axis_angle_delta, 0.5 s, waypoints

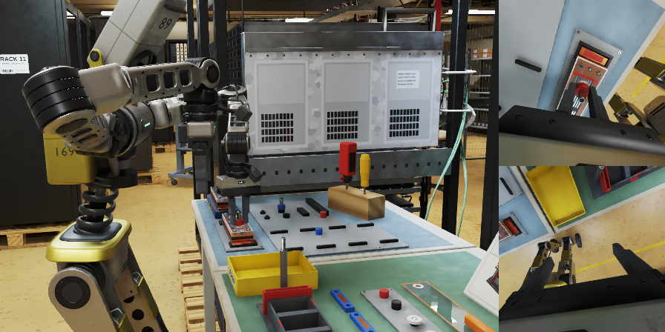R 272 -297 230, 0 0 -100, 0 -100 0, 110. L 341 32 54, 0 0 -100, -94 -34 0, 24. Base. Camera 339 -1243 424, 3 98 -17, 100 -3 -2

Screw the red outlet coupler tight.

right position: 0.1 0.1 0.0
left position: 0.0 0.2 0.0; rotation: 0.01 -0.01 -1.00 67.2; gripper: 1.5
base: 0.0 0.0 0.0
